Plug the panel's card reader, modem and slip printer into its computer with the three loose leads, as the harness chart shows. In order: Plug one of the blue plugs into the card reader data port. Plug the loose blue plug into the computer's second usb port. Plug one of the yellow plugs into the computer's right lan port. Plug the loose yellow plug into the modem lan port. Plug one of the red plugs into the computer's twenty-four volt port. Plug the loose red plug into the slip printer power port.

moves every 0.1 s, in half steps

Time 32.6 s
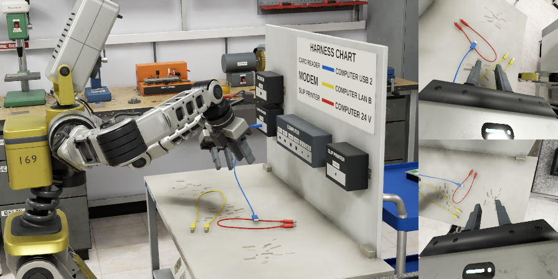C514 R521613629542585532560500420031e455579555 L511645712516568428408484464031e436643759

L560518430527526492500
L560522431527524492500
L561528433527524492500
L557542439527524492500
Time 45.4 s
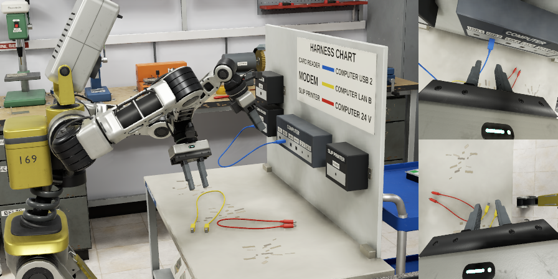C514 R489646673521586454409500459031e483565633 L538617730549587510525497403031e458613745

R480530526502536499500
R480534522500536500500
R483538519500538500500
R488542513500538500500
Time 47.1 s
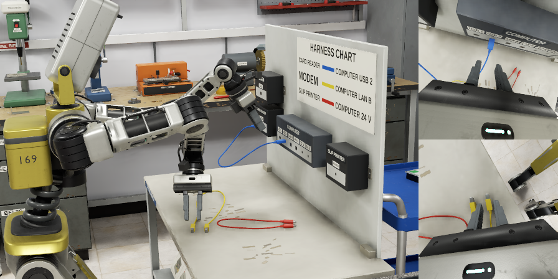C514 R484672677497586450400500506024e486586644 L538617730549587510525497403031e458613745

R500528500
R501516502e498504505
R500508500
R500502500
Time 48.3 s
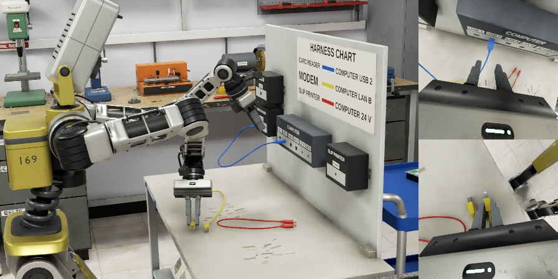C514 R484674677497587450400500506012e486587645 L538617730549587510525497403031e458613745

R500446506
R500440511
R500460506500500500500
hold
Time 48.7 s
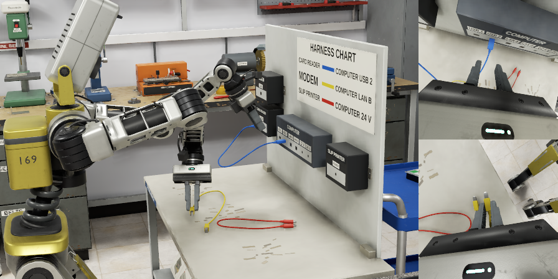C514 R484664678497587450400500506012e485581643 L538617730549587510525497403031e458613745

R500500500
hold
R500496500502498499500
R503476501507494495500
R505454502511488490500
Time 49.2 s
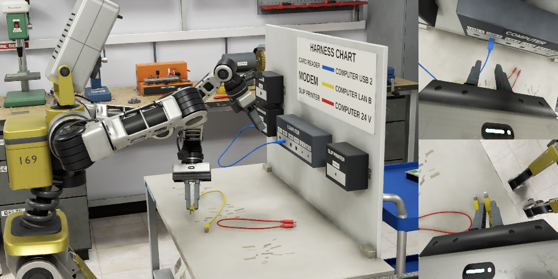C514 R484662679499588452400501504012e485578642 L538617730549587510525497403031e458613745

R506446504516482486500
R508446505519480482500
R509446507521478482500
R512446509521478482500e485446463
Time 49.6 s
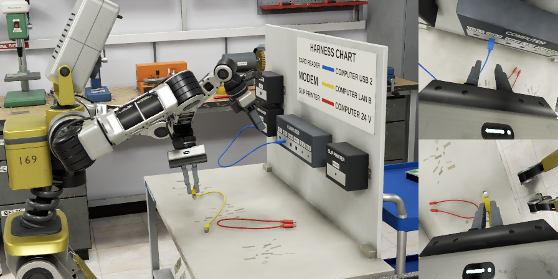C514 R486650680517592466402515490012e483567634 L538617730549587510525497403031e458613745

R512448510521478482500
R514448510521478482500
R514446510521478482500
R514446510521478482500
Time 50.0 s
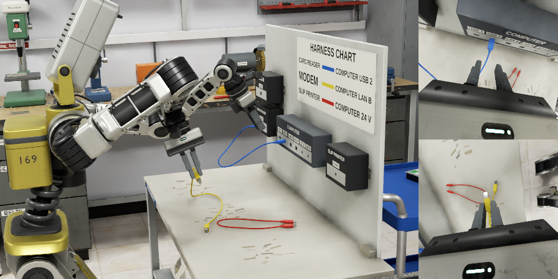C514 R489638682535593486408531477012e480557625 L538617730549587510525497403031e458613745

R513446512521476482500
R515446512521476482500
R517444513521478482500
R520446514521478482500
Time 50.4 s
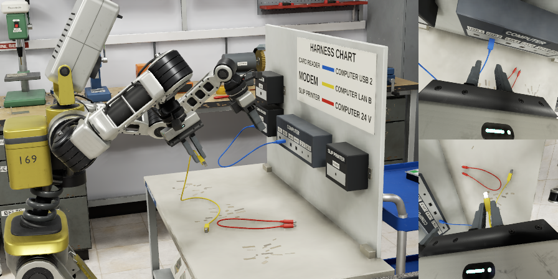C514 R492626685548587508418548468012e477553614 L538617730549587510525497403031e458613745

R524450515523478481500e488492449
R531452516523478481500
R537458519521478482500
R544464520521478482500
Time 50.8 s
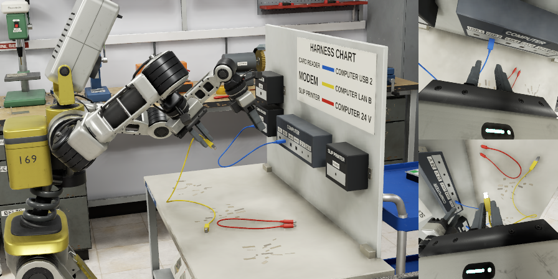C514 R498615688557577531432564465012e475553603 L538617730549587510525497403031e458613745

R549474523523478481500
R551482524523478481500
R551488522521478482500
R551492522521476482500e512540468
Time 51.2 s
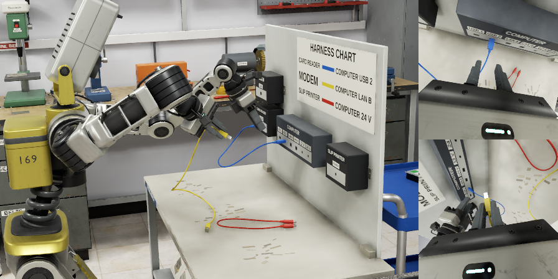C514 R509611694559562552448578466012e478560595 L538617730549587510525497403031e458613745

R551494522523476481500e513544472
R551492522523478481500
R550494520523478481500
R550492520523478481500
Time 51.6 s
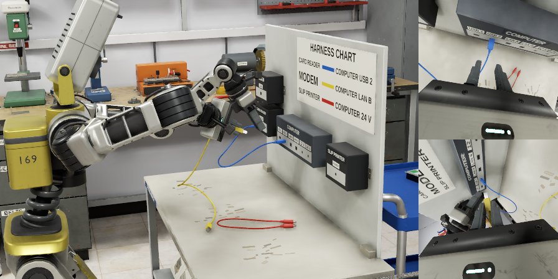C514 R520609698556543571466590473012e481571589 L538617730549587510525497403031e458613745

R550492520523478481500
R547492519521476482500
R548492516521476482500
R548492516523478481500
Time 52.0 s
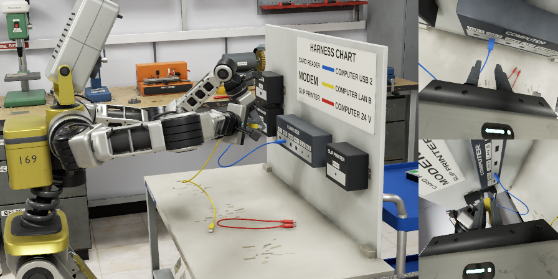C514 R531608703546523586483597483012e485584588 L538617730549587510525497403031e458613745

R548494516523478481500
R550494516521478482500
R550496516518484485500e514546533
R548496515513490489500
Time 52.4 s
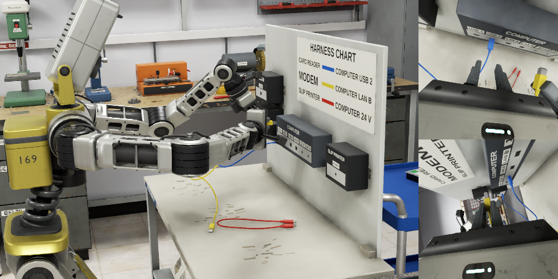C514 R542607706534504594497600497012e488599592 L538617730549587510525497403031e458613745

R529494509
R508500504502498499500
hold
hold
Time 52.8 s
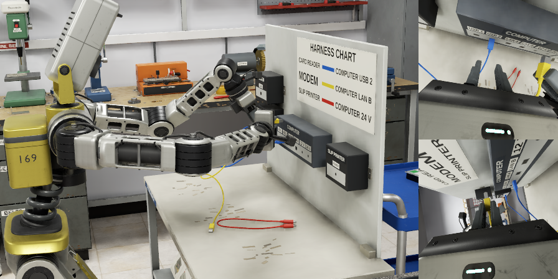C514 R546606707532500595500600500012e489599596 L538617730549587510525497403031e458613745

R500500500
hold
hold
hold
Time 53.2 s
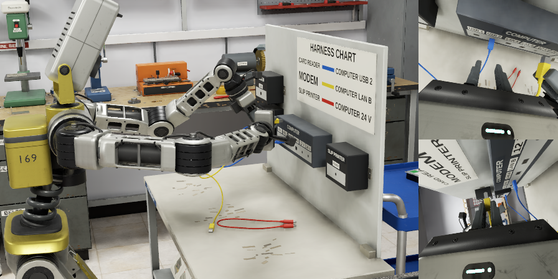C514 R546606707532500595500600500012e489599595 L538617730549587510525497403031e458613745

hold
hold
hold
hold
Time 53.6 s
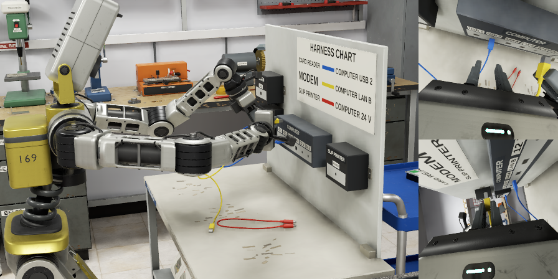C514 R546606707532500595500600500012e489599595 L538617730549587510525497403031e458613745

hold
hold
hold
hold
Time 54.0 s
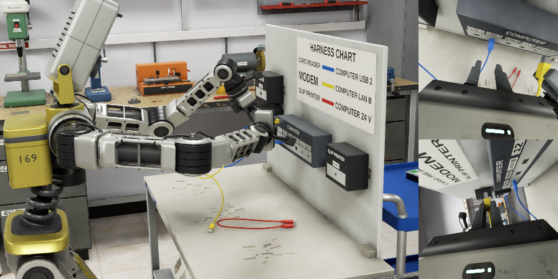C514 R546606707532500595500600500012e489599595 L538617730549587510525497403031e458613745

hold
R502524499500498500500
R504550501e500518506
R508564499500496500500e502520512
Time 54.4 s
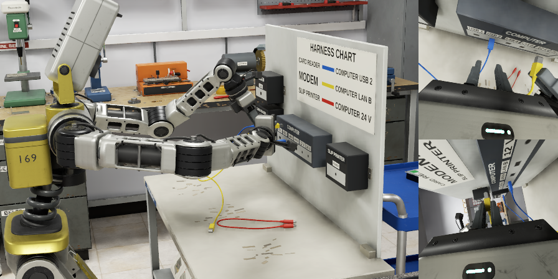C514 R547612707531500595500600500012e489601596 L538617730549587510525497403031e458613745

R508566499e504520516
R511568500500496500500
R516562503
R527546505498498501500
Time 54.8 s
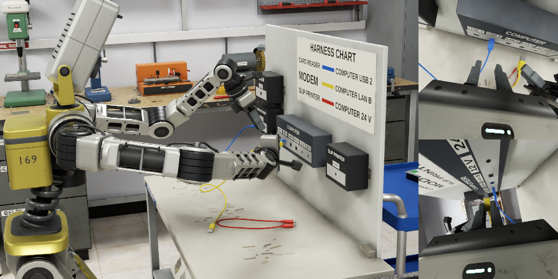C514 R549626708528500596500600500012e490606601 L538617730549587510525497403031e458613745

R537526508498498501500
R533508509
R524502506e504492528
R516500503e503488520
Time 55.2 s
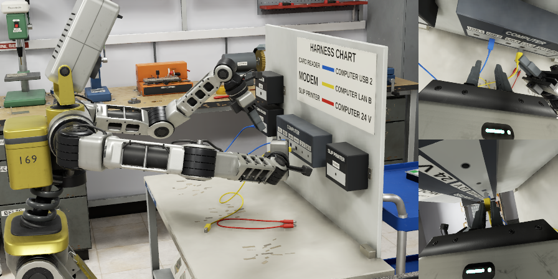C514 R556629709527501596500600499012e491606609 L538617730549587510525497403031e458613745

R514498503
R514500503
R518500504
hold
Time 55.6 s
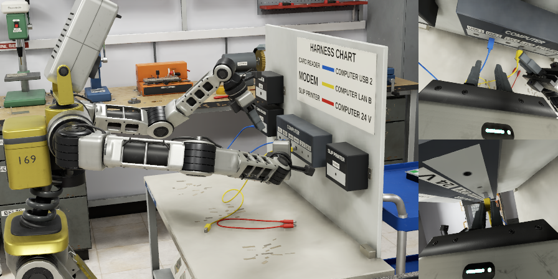C514 R557629709525501597500600499012e491605612 L538616729549587510525497403031e458613745

R518498504
hold
hold
R507500502
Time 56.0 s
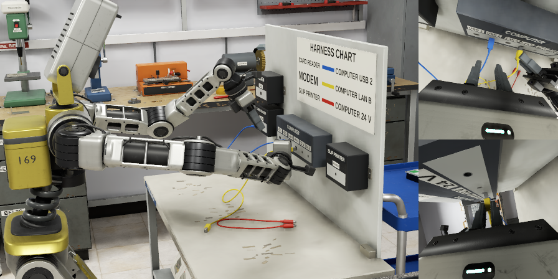C514 R557629709525501597500600499012e491605612 L538616729549587510525497403031e458613745

R497500499
R495500498502506499500
R497500497502504499500
R504500499
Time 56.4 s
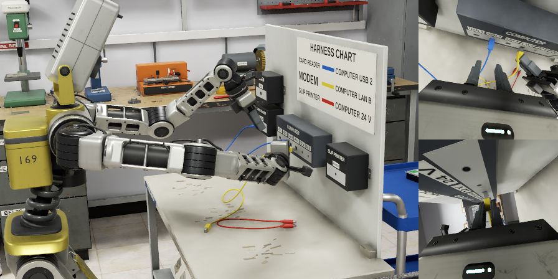C514 R556629709529500596500600500012e491606609 L538617730549587510525497403031e458613745

R510498503
R512498504
R516500503
hold
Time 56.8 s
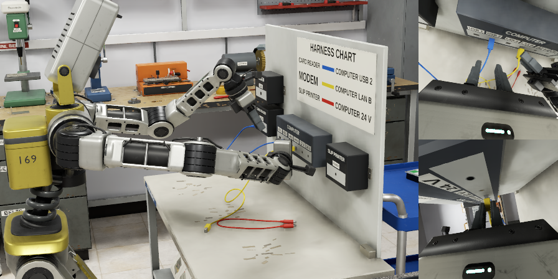C514 R558629709528500596500600500012e491606612 L538617730549587510525497403031e458613745

R507502502
hold
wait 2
R511502502501504502500
R517502505
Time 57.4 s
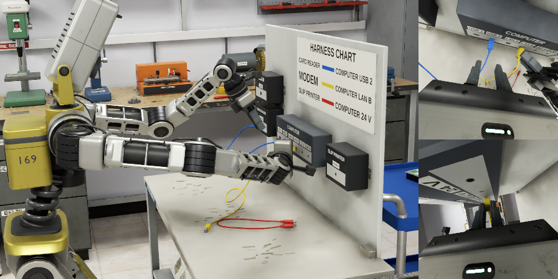C514 R559629709529499596500600501012e491606612 L538616729549587510525497403031e458613745

R521502505
R523502504498504501500
hold
hold
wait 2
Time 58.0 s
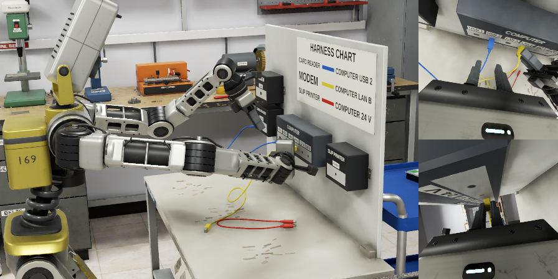C514 R560629710528500596500600501012e491606614 L538616729549587510525497403031e458613745

R504504501
R497504499500504500500
R496504499
hold
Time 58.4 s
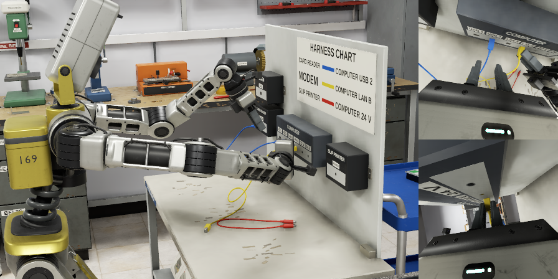C514 R560629710530499595500600501012e491606613 L538617730549587510525497403031e458613745

R497502499498498501500
hold
hold
R496504499500500500519
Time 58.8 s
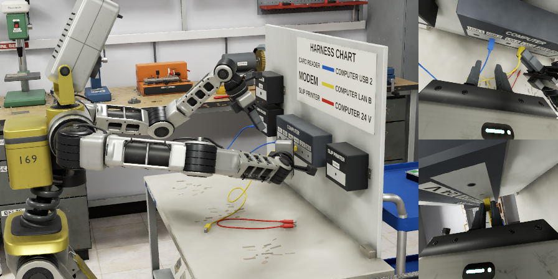C514 R560629710529500596500600500012e491606613 L538617730549587510525497403031e458613745

hold
R497502499
hold
R499498496 L496500499
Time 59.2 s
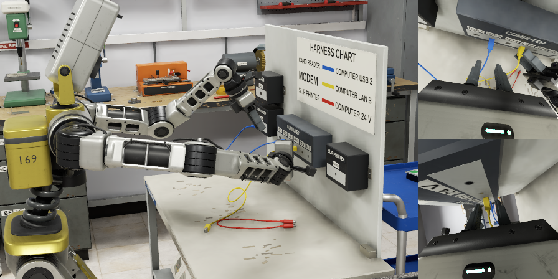C514 R559629710530500596500600500031e491606612 L538617730549587510525497403031e458613745

R493500486 L474500492499506498500
R485500469 L452502484499516498500
R471500455 L446506475499526498500
R461498446 L455512470499534498500
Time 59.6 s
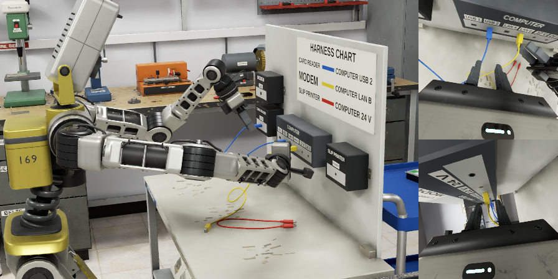C514 R556629704530500596500600500031e490606604 L530617726551586504514496401031e455619748

R453500447 L462518465497538499500e480526528
R448500455 L465520462497540499500e478512540
R444500467 L469522460499538498500e479508537
R438496476 L471524460497538499500
